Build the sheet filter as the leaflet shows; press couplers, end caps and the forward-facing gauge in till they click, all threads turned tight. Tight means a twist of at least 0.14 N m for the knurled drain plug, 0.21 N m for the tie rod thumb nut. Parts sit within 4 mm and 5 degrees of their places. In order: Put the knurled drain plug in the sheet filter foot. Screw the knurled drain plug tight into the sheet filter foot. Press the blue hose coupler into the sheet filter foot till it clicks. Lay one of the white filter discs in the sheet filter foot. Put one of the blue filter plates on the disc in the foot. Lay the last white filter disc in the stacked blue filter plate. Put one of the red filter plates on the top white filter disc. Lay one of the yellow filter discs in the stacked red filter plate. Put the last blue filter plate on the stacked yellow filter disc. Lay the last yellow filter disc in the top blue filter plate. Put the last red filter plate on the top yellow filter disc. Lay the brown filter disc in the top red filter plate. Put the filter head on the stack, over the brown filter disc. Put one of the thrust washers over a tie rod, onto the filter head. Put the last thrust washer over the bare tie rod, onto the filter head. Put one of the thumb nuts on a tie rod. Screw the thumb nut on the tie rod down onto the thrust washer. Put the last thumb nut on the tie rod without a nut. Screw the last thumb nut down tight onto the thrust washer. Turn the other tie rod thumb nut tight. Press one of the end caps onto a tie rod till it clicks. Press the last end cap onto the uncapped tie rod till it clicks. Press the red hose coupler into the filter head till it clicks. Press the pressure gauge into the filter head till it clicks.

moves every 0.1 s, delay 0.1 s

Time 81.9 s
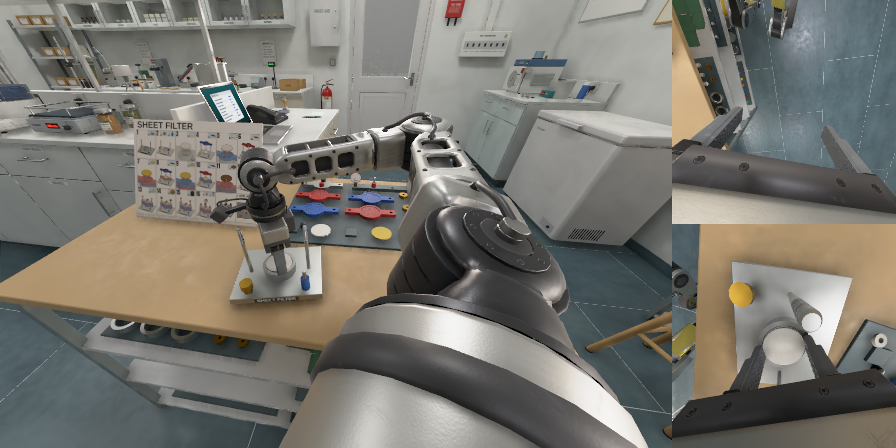C536 R464596337500600500459500591054e535534349 L388516220500600500453500412110e408495160 E438536

R500500500500500500526
hold
hold
hold
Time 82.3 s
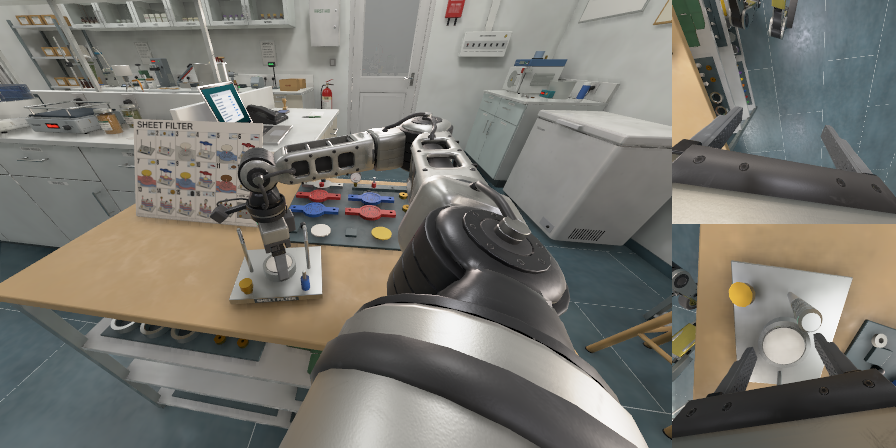C536 R464596337500600500459500591080e535534349 L388516220500600500453500412110e408495160 E438536

R500496503500501500500
R501489507500503500500
R504486518500506500500
R509489536500509500500
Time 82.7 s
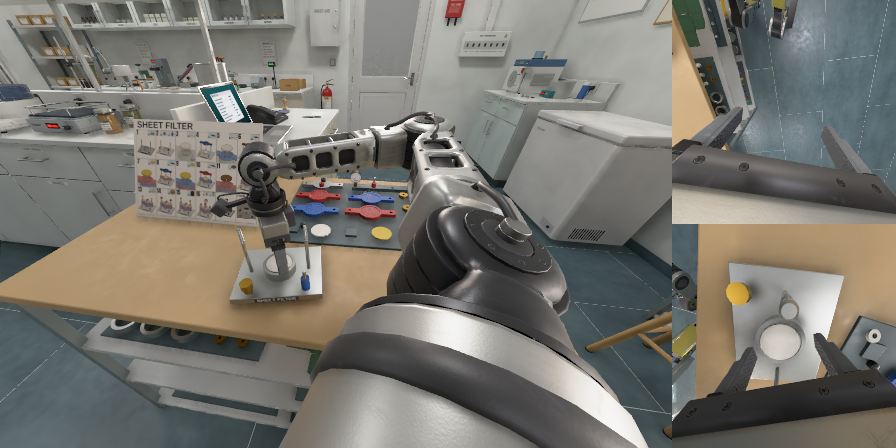C536 R464593340500600500462500593080e535534349 L388516220500600500453500412110e408495160 E438536

R511494548500512500500
R512498553500512500500
R513501554500512500500
R513503554500513500500
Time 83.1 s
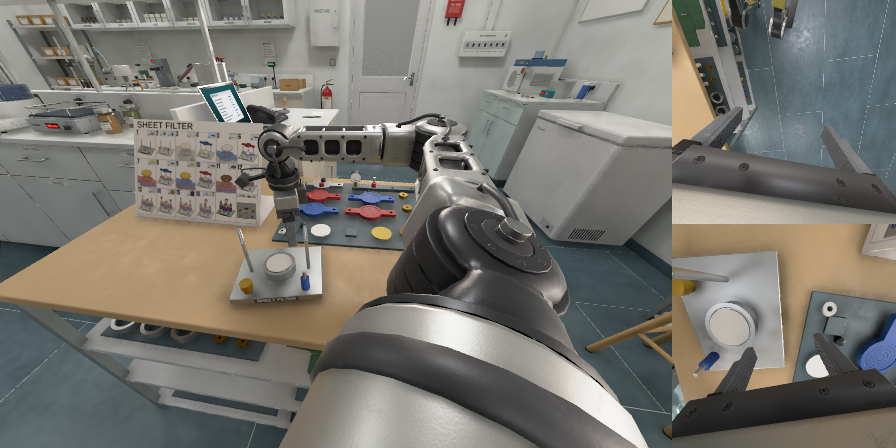C536 R469590360500600500478500598080e540535348 L388516220500600500453500412110e408495160 E438536

R512504554500513500500
R512505553501512500500e490497502
R512505553501512500500e487495503
R511505553501512500500
